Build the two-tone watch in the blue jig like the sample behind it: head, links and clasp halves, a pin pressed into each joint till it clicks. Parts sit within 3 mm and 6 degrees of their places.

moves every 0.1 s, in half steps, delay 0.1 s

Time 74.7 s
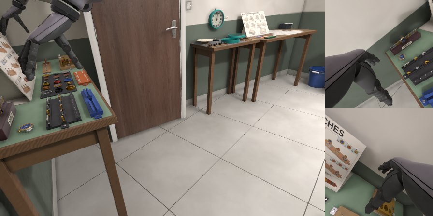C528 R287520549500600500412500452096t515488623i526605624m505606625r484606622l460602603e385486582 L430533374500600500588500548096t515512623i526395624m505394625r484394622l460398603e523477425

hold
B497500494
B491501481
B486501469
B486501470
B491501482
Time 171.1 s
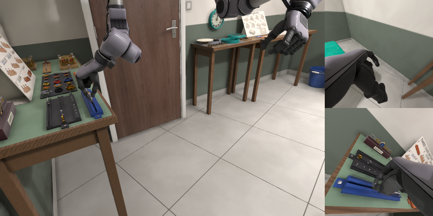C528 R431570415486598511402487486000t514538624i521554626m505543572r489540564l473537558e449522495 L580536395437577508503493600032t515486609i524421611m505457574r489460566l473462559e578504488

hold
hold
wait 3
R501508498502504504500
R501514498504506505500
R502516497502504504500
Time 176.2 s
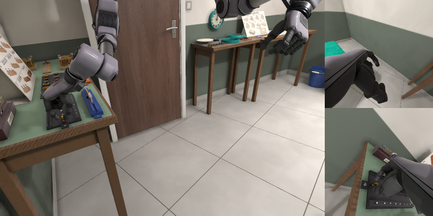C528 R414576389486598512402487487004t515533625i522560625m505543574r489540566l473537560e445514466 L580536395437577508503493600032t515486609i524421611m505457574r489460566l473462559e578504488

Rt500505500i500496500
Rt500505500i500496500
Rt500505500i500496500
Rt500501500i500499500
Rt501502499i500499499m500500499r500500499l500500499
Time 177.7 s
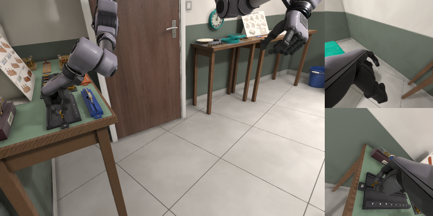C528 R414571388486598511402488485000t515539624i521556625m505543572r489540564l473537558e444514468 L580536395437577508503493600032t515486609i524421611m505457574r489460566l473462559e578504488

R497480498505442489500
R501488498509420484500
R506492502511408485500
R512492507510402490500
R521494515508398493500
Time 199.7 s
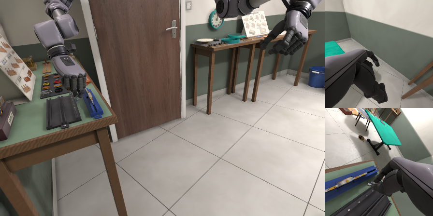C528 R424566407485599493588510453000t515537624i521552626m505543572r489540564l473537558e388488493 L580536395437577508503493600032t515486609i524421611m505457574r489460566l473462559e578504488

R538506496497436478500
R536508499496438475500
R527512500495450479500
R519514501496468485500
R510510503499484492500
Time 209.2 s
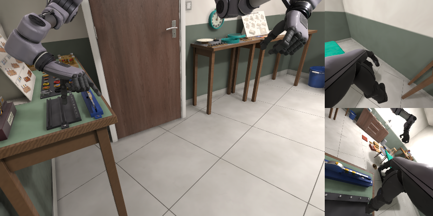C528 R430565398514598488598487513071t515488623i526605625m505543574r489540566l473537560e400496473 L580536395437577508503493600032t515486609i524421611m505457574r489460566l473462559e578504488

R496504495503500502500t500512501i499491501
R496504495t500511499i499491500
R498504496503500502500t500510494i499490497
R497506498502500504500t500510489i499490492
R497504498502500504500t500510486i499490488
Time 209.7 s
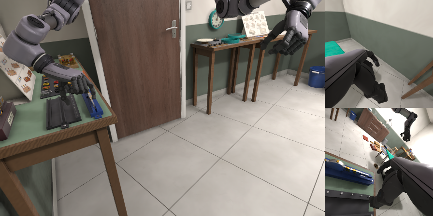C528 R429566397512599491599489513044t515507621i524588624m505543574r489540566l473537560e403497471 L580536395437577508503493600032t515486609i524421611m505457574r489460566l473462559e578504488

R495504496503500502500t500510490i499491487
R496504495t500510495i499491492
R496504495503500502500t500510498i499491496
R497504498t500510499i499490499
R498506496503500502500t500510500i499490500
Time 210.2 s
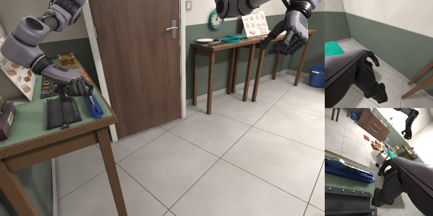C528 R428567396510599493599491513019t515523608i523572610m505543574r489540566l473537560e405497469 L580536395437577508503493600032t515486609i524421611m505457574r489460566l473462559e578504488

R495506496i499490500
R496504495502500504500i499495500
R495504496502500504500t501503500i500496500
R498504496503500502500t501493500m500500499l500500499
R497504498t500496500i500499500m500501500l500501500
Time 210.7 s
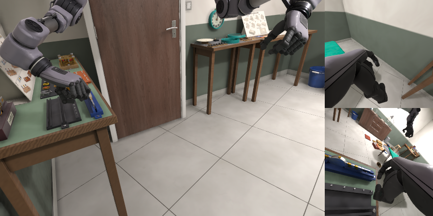C528 R427569395508600496599493513005t516532609i522560610m505543574r489540566l473537559e407498467 L580536395437577508503493600032t515486609i524421611m505457574r489460566l473462559e578504488

R498504496503500502500t499500500m500500501l500500501
R495506496t500504500m500500501l500500501
R498504496503500502500t500502499i500499499m500499500
R495504496m500500498r500500499l500500499
R495504496502500504500i500500501m500500499r500500501
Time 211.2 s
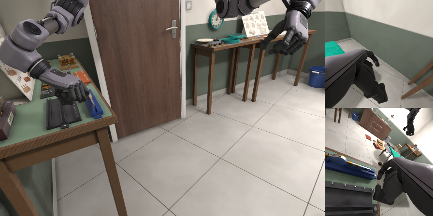C528 R426570394506600498599494513006t515531608i522559609m505543574r489540566l473538560e410498464 L580536395437577508503493600032t515486609i524421611m505457574r489460566l473462559e578504488

R498506496t500501500i500499500r500500499
R498508496503500502500m500500499l500500499
R496518495503500502500t500502501i500501500m500500501r500500501l500500501
R495528494503498502500i500501500r500500501l500500501
R497534498
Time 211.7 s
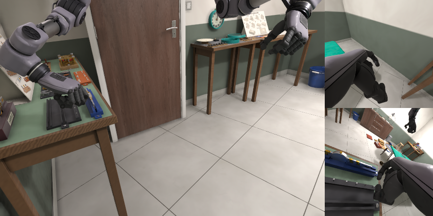C528 R425573393504600501599496513004t516532608i522559609m505543574r489540566l473538559e414499461 L580536395437577508503493600032t515486609i524421611m505457574r489460566l473462559e578504488

R500532500500500503500t500501500
R500518500
R500506500
R500500500500500500500
R500500500
hold
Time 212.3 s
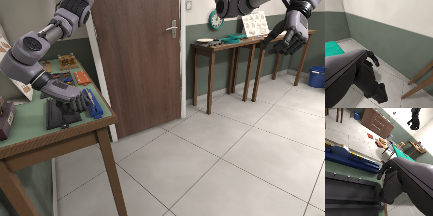C528 R425579393503600501599497513003t516533609i522559609m505543574r489540566l473538560e419499456 L580536395437577508503493600032t515486609i524421611m505457574r489460566l473462559e578504488

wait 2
R500498500
R498496499
R498498499
hold
R500502500
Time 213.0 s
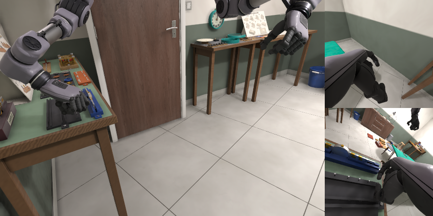C528 R424578393502600501599497513003t516533609i522559609m505543574r489540566l473538560e419499456 L580536395437577508503493600032t515486609i524421611m505457574r489460566l473462559e578504488

R500502500
hold
hold
Rt500502500i500499501
Rt500505500i500496501
Ri500495500
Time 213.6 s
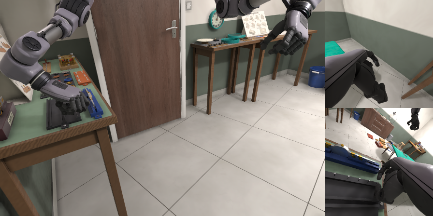C528 R424579393503600501599497513002t516534609i522559610m505543574r489540566l473538560e419499456 L580536395437577508503493600032t515486609i524421611m505457574r489460566l473462559e578504488

Rt500504500i500494500
Rt500504500i500494500
hold
Rt500501499i500499499
Ri500498498m500500499r500500499l500500499
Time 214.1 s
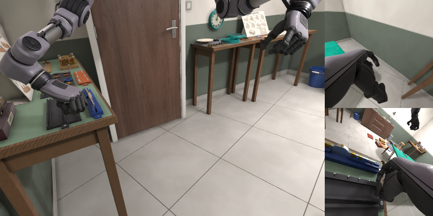C528 R424578393503600501599497513000t515539609i521552611m505543574r489540566l473538560e419499456 L580536395437577508503493600032t515486609i524421611m505457574r489460566l473462559e578504488

Rm500500498r500500498l500500498
Rt500501499
Rm500500498
Rr500500499
R501498498l500500499
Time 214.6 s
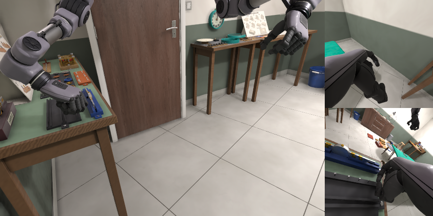C528 R424579393503600501599497513000t515539608i521551609m505544572r489540564l473538558e419499456 L580536395437577508503493600032t515486609i524421611m505457574r489460566l473462559e578504488

R501488498
R500476500
R500460503
R506452512
R524462542
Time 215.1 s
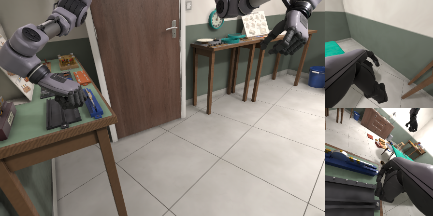C528 R425572393502600501599498513000t515539608i521551609m505544571r489540564l473538557e415499459 L580536395437577508503493600032t515486609i524421611m505457574r489460566l473462559e578504488

R541482572
R550496584
R546500576
R531506550
R517510527
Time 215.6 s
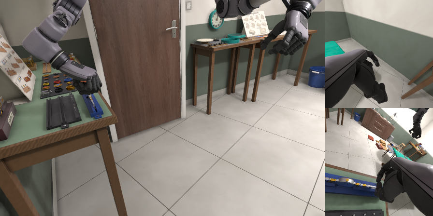C528 R435568411502600501599498513000t515539608i521551609m505543571r489540564l473538557e401499479 L580536395437577508503493600032t515486609i524421611m505457574r489460566l473462559e578504488

R507508510
hold
hold
hold
hold
hold
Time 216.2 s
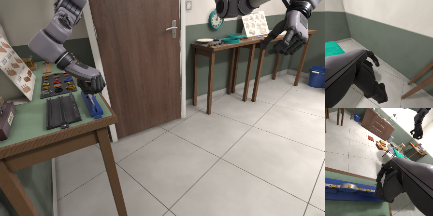C528 R436570413503600501599497513000t515539608i521551609m505543571r489540564l473538557e401499482 L580536395437577508503493600032t515486609i524421611m505457574r489460566l473462559e578504488

hold
R492500494498500506500
R483502490495500511500
R484504491494500508500
R491504496496500505500
R496504499
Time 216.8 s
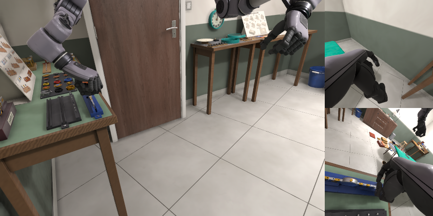C528 R433570411497600498599503513000t515539608i521551609m505543571r489540564l473538557e401499482 L580536395437577508503493600032t515486609i524421611m505457574r489460566l473462559e578504488

R500506500
R502508501
R500506500
R500504500
hold
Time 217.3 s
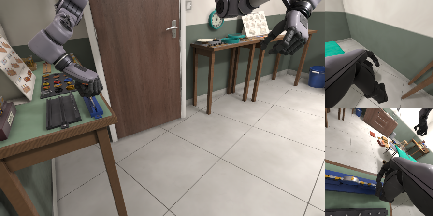C528 R433572411497600498599504513000t515539608i521551609m505543571r489540564l473538557e401500483 L580536395437577508503493600032t515486609i524421611m505457574r489460566l473462559e578504488

hold
hold
hold
R500502500t502504499i500496498
R500504500i500495498m500500498r500501498l500501499
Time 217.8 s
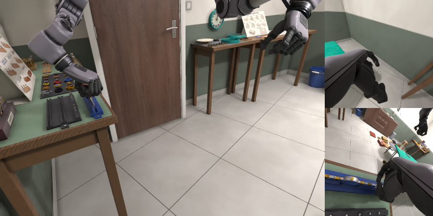C528 R433572411497600498599504513000t515539608i521551609m505543571r489540564l473538557e402500483 L580536395437577508503493600032t515486609i524421611m505457574r489460566l473462559e578504488

R500508500m500500497l500501498
R500512500t501504498r500501498
R500510500r500500498
Rm500500499
hold
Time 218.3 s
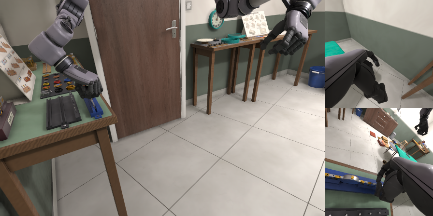C528 R433573411497600498599504513000t515539608i521551609m505544568r488541561l473539555e403501482 L580536395437577508503493600032t515486609i524421611m505457574r489460566l473462559e578504488

hold
R500508503
hold
hold
R499510504
hold
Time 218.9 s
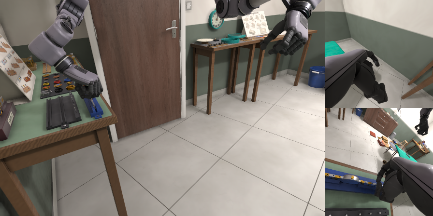C528 R433573411497600498599504513000t515539608i521550609m505544568r489541560l473539555e403501482 L580536395437577508503493600032t515486609i524421611m505457574r489460566l473462559e578504488

hold
hold
hold
hold
R500498500
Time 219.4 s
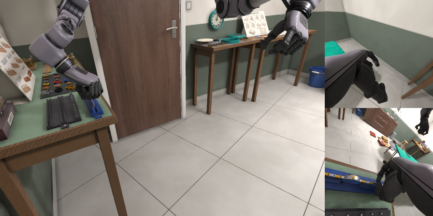C528 R433574412497600498599504513000t515539608i521550610m505544568r489541560l473539555e403502483 L580536395437577508503493600032t515486609i524421611m505457574r489460566l473462559e578504488

R501496498t501504498i500497498
Rt500501499i500499499
Rt500499500i500501500
hold
Rt500498500i500501500
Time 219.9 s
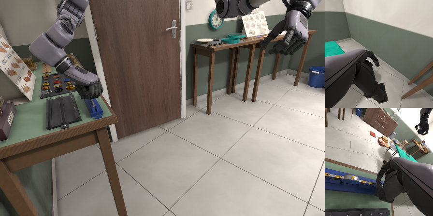C528 R433574411497600498599504513000t515539608i521551610m505544568r489541560l473539555e403501482 L580536395437577508503493600032t515486609i524421611m505457574r489460566l473462559e578504488

Rt500497500i500504500m500500502r500500502l500500501
Rt500495500i501507500
Rt500495500i501509499m500500503r500499503l500499502
Rt500497500m500500504r500499503l500499503
Rt501500500i500502500r500500503
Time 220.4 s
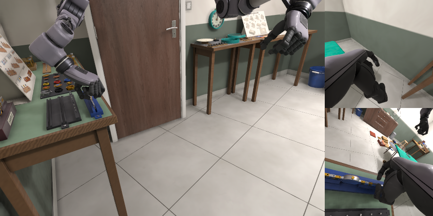C528 R433574411497600498599504513004t515533608i522560609m505543571r489540563l473538557e403501482 L580536395437577508503493600032t515486609i524421611m505457574r489460566l473462559e578504488

R498500499r500500502l500500502
R490498497502500497500m500500501
R484494495505500494500i500499500m500500501r500500501
R482498494504500491500
R486504492503500492500
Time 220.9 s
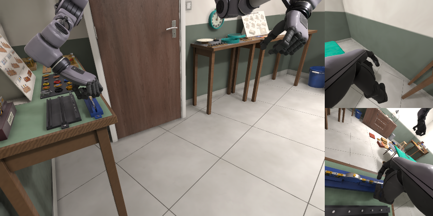C528 R431573411500600500599500513003t516534608i522560609m505543574r489540566l473538559e402500481 L580536395437577508503493600032t515486609i524421611m505457574r489460566l473462559e578504488

R492510497
R498514499
R499516502
R499518502
Ri500502503
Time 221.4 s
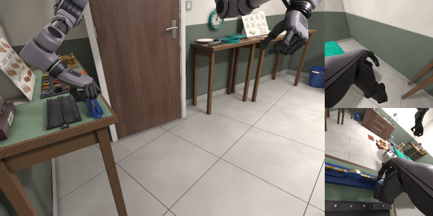C528 R430575410503600501599497513002t516534608i522558607m505543574r489540566l473538559e404500478 L580536395437577508503493600032t515486609i524421611m505457574r489460566l473462559e578504488

R500512503
Ri500503504
Ri500504504
Ri500504505
Ri500505505
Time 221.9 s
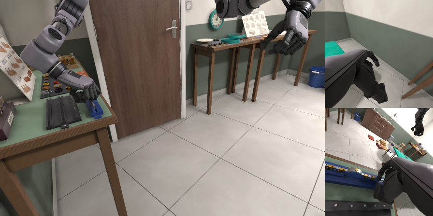C528 R430576410503600501599497513002t516534608i522558608m505543574r489540566l473538559e404501478 L580536395437577508503493600032t515486609i524421611m505457574r489460566l473462559e578504488

R499504502
R495492496i500505505
R489482485i500505504
R472484460500500500500
R461494444i500498498
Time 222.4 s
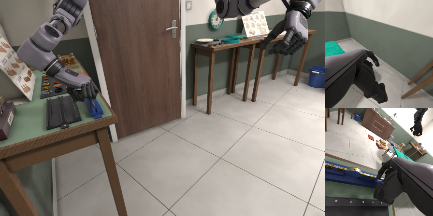C528 R428574407503600501599497513005t516534608i522563613m505543574r489540566l473538559e403500477 L580536395437577508503493600032t515486609i524421611m505457574r489460566l473462559e578504488

R467508454i500497497
R480518470i500497497
R491526488
R498526496
R500518500
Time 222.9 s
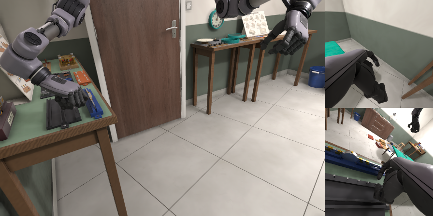C528 R421577399503600502599497513003t516534608i522560610m505543574r489540566l473538559e411499464 L580535395437577508503493600032t515486609i524421611m505457574r489460566l473462559e578504488

hold
hold
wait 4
Rt500501500i500498500
Rt500504500i500495500
hold
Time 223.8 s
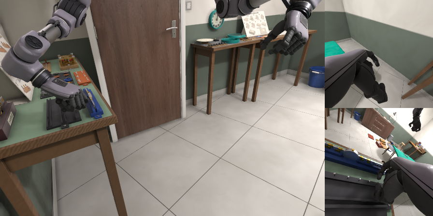C528 R421579399502600501599497513003t516534608i522559609m505543574r489540566l473538559e413500463 L580536395437577508503493600032t515486609i524421611m505457574r489460566l473462559e578504488

Rt500504500i500495500
Rt500503500i500495500
Rt500503500i500495500
Rt500504500
Rt500500499i500499499
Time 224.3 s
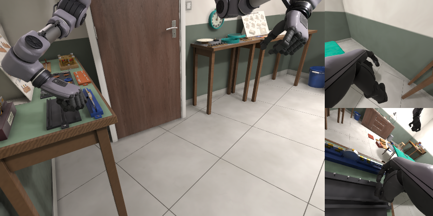C528 R421579399503600501599497513000t516539609i521552610m505543574r489540566l473538559e413500463 L580536395437577508503493600032t515486609i524421611m505457574r489460566l473462559e578504488

Rm500500499r500500499l500500499
Rm500500498r500500498
Rt500501500i500499500l500500498
Rm500500498
R500498500r500500499
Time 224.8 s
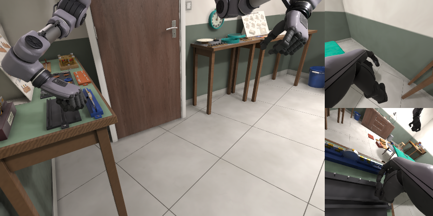C528 R421579399502600501599497513000t516539608i521551609m505543572r489540564l473538558e413500463 L580536395437577508503493600032t515486609i524421611m505457574r489460566l473462559e578504488

R500488500i500499499
R500476500
R500460503
R507452510
R528464536i500498499
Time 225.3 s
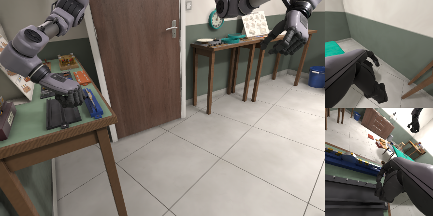C528 R422573399502600501599498513000t516539608i521551609m505543571r489540563l473538557e409499466 L580535395437577508503493600032t515486609i524421611m505457574r489460566l473462559e578504488

R551480559
R558494570
R551498562
R534506542
R518510523
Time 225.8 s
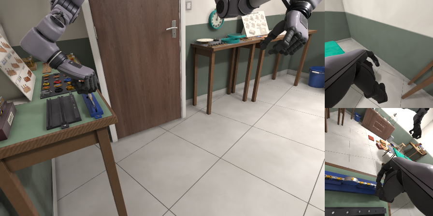C528 R433568413502600501599498513000t515539608i521551610m505543571r489540563l473538557e398497482 L580536395437577508503493600032t515486609i524421611m505457574r489460566l473462559e578504488

R507508508
hold
hold
R500500500
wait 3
R493502492498500506500
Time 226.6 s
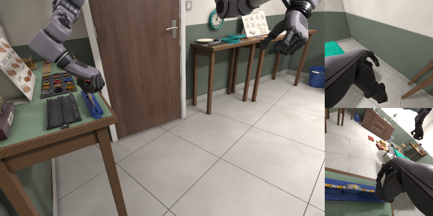C528 R435569416502600501599497513000t515539608i521551610m505543571r489540563l473538557e398498484 L580536395437577508503493600032t515486609i524421611m505457574r489460566l473462559e578504488

R485502487495500511500
R487502488495500511500
R490504493495500506500
R498506496498500503500
R498506499
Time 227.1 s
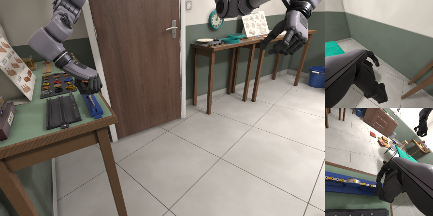C528 R432570413496600498599504513000t515539608i521551610m505543571r489540563l473538557e399498484 L580536395437577508503493600032t515486609i524421611m505457574r489460566l473462559e578504488

R500506500
R500506500
hold
R502502501
hold
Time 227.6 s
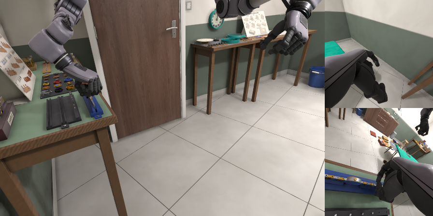C528 R432572413496600498599505513000t515539608i521551610m505543571r489540563l473538557e400499484 L580536395437577508503493600032t515486609i524421611m505457574r489460566l473462559e578504488

hold
hold
R498502499t501502499i500498499
R500504500t501504498i500496498m500500499r500500499l500501499
R500506500m500500498r500501498l500501498
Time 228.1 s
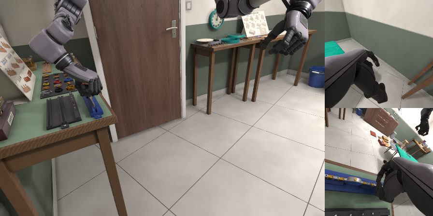C528 R432572413495600498599505513000t516539608i521551610m505543571r489540563l473538557e400500484 L580536395437577508503493600032t515486609i524421611m505457574r489460566l473462559e578504488

R499508502m500500498
R497510500m500500498r500501498
R499510502l500500499
hold
R500502500
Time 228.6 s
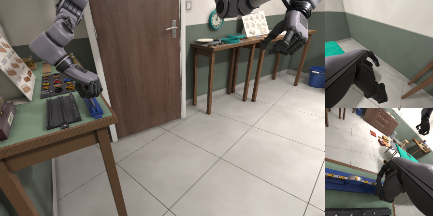C528 R432574413496600498599505513000t515539608i521551610m505544568r488541561l473539555e401500484 L580536395437577508503493600032t515486609i524421611m505457574r489460566l473462559e578504488

hold
hold
hold
hold
R499500502
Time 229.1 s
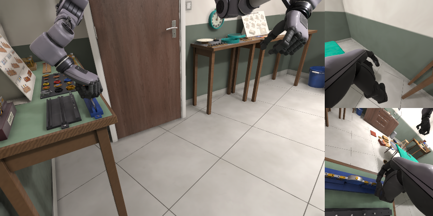C528 R432574413495600498599505513000t515539608i521550610m505544568r488541560l473539555e401501484 L580536395437577508503493600032t515486609i524421611m505457574r489460566l473462559e578504488

R499500504
hold
R499500502
hold
hold
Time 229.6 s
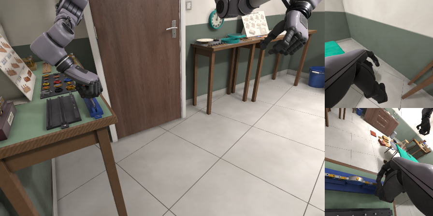C528 R432574414495600498599505513000t515539608i521550610m505544568r488541560l473539555e401500485 L580536395437577508503493600032t515486609i524421611m505457574r489460566l473462559e578504488

hold
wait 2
R499500502
R498500503
hold
hold
